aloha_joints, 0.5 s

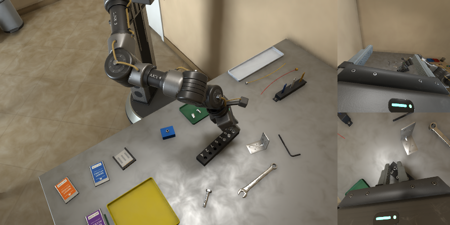R joints 40 58 -30 74 -68 -13 -122, 589 -515 65, 45 22 -86, 44 -90 0, 20. L joints 141 6 -95 136 -58 -52 5, 423 -103 547, 70 -72 -7, -72 -69 -3, 110. Torso joints 777. Camera 637 -1060 862, -30 52 -80, 92 38 -9
[2.458, 0.099, -1.657, 2.379, -1.010, -0.915, 0.088, 1.00, 0.692, 1.009, -0.518, 1.289, -1.193, -0.229, -2.135, 0.18, 0.777]

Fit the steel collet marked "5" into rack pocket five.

[2.458, 0.099, -1.657, 2.379, -1.010, -0.915, 0.088, 1.00, 0.652, 0.990, -0.533, 1.254, -1.128, -0.222, -2.181, 0.18, 0.777]
